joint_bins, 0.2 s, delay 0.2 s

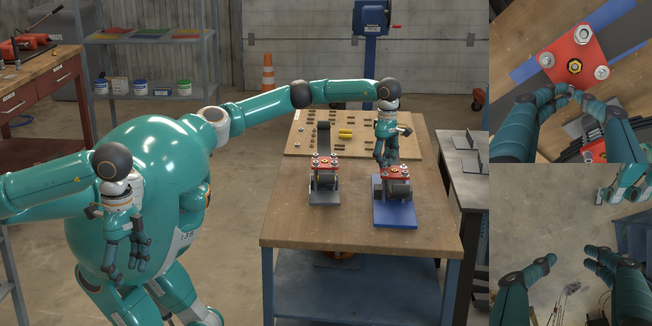R joints 115 136 -63 122 121 -108 -71, 267 -460 233, 0 0 -100, 0 100 0, 40, tips 0 -29 145, 12 28 146, -12 28 146. L joints 99 84 -58 72 -87 101 -97, 564 462 124, 0 0 -100, -34 -94 0, 5, tips 0 12 145, 12 -11 146, -12 -10 146. Torso joints 383. Base. Camera 896 -1214 886, -40 82 -41, 91 42 -4

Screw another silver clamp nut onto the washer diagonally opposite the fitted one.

128 128 128 128 128 128 128 82 128 128 128 128 128 128 128 128 128 127 129 128 129 128 127 150 0 128 128 128 128 128 128 128 127 129 128 128 128 128
